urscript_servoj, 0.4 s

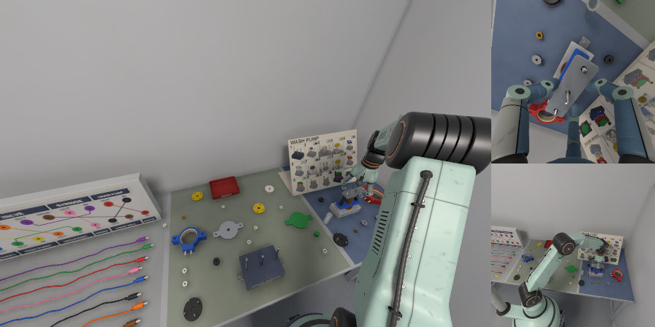R joints 49 35 84 6 57 -52, 361 -431 137, -1 0 -100, 100 -1 -1, 43, tips 0 -32 147, 23 15 145, -23 15 145. Torso joints 289. Base. Camera 52 183 700, 73 -24 -64, -32 -95 0
servoj([0.8628, 0.6155, 1.4635, 0.1017, 0.9911, -0.9050])
rq_move(178)
set_thumb([0.000, -0.032, 0.147])
set_index([0.023, 0.015, 0.145])
set_middle([-0.023, 0.015, 0.145])
set_torso([0.289])
set_base([0.000, 0.000, 0.0000])

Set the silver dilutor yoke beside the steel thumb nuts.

servoj([0.8659, 0.5904, 1.4483, 0.0996, 1.0309, -0.9037])
rq_move(205)
set_thumb([0.000, -0.024, 0.145])
set_index([0.020, 0.008, 0.144])
set_middle([-0.021, 0.009, 0.144])
